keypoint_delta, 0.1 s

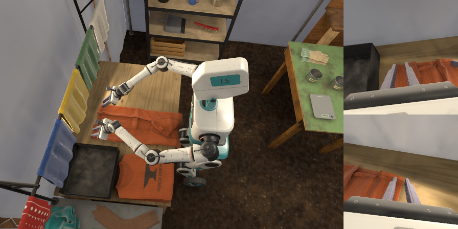R -416 1484 831, -67 74 -6, -1 8 100, 29. L -438 1444 588, -66 74 14, 12 -8 99, 30. Base. Camera 2304, 5 89 45, 100 -6 0

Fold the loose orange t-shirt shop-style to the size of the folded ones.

R500500500500501507500500495 L500500500 B500500500
